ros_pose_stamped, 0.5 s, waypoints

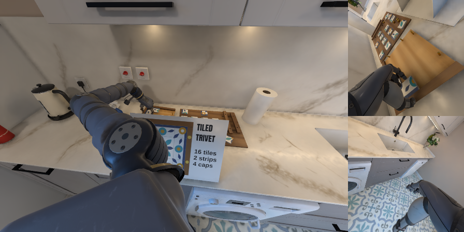R 425 -439 278, 0 0 -100, 100 0 0, 96, tips 15 -12 123, 21 106 124, 4 106 125, -13 107 122, -28 104 102. L 168 745 41, -6 30 -95, -78 58 22, 36, tips 15 -12 125, 15 -82 125, 7 -43 72, -10 -41 64, -21 -39 58. Base. Head 66 43. Camera 84 75 602, 30 67 -68, 91 -41 0
right_pose: {position: {x: 0.4253, y: -0.4389, z: 0.2775}, orientation: {x: -0.707, y: -0.707, z: 0.000, w: 0.000}}
right_gripper: {position: 0.0960}
right_thumb: {thumb_x: 0.0149, thumb_y: -0.0120, thumb_z: 0.1231}
right_index: {index_x: 0.0211, index_y: 0.1056, index_z: 0.1242}
right_middle: {middle_x: 0.0039, middle_y: 0.1063, middle_z: 0.1253}
right_ring: {ring_x: -0.0126, ring_y: 0.1067, ring_z: 0.1216}
right_little: {little_x: -0.0282, little_y: 0.1044, little_z: 0.1022}
left_pose: {position: {x: 0.1685, y: 0.7446, z: 0.0408}, orientation: {x: -0.435, y: 0.888, z: 0.146, w: 0.041}}
left_gripper: {position: 0.0356}
left_thumb: {thumb_x: 0.0149, thumb_y: -0.0119, thumb_z: 0.1246}
left_index: {index_x: 0.0150, index_y: -0.0816, index_z: 0.1253}
left_middle: {middle_x: 0.0065, middle_y: -0.0433, middle_z: 0.0722}
left_ring: {ring_x: -0.0102, ring_y: -0.0407, ring_z: 0.0641}
left_little: {little_x: -0.0211, little_y: -0.0394, little_z: 0.0580}
base: {forward: 0.0000, left: 0.0000, turn_left: 0.000}
head: {pan: 1.150, tilt: 0.752}

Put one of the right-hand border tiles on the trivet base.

right_pose: {position: {x: 0.4249, y: -0.4388, z: 0.2777}, orientation: {x: -0.707, y: -0.707, z: 0.000, w: 0.000}}
left_pose: {position: {x: 0.1838, y: 0.7307, z: 0.0604}, orientation: {x: -0.435, y: 0.888, z: 0.146, w: 0.040}}
left_gripper: {position: 0.0357}
left_thumb: {thumb_x: 0.0148, thumb_y: -0.0120, thumb_z: 0.1246}
left_index: {index_x: 0.0150, index_y: -0.0813, index_z: 0.1253}
left_middle: {middle_x: 0.0065, middle_y: -0.0433, middle_z: 0.0714}
left_ring: {ring_x: -0.0103, ring_y: -0.0401, ring_z: 0.0641}
left_little: {little_x: -0.0207, little_y: -0.0394, little_z: 0.0582}
base: {forward: 0.0005, left: 0.0000, turn_left: 0.000}
head: {pan: 1.140, tilt: 0.751}
